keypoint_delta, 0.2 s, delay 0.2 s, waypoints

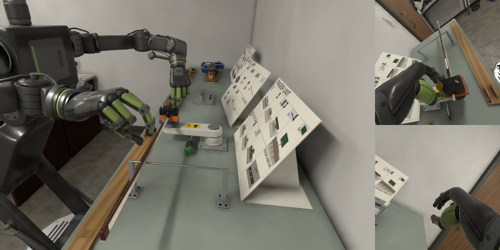R -82 199 389, 70 69 -18, 67 -72 -18, 20, tips 15 29 124, 23 64 125, 7 65 125, -10 40 66, -22 39 59. L -43 300 853, 0 100 1, -12 -1 99, 26, tips 16 -26 124, 24 -67 125, 7 -68 126, -10 -41 60, -21 -39 55. Base. Camera 470, 1 42 91, 100 -1 0

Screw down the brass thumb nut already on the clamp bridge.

R501499500498502501498503501t500500500i500499500m500500500r500500499l500500500 L499499499470501489528500506t499501500i500500500m500500500r500500503l500500503 B500500500
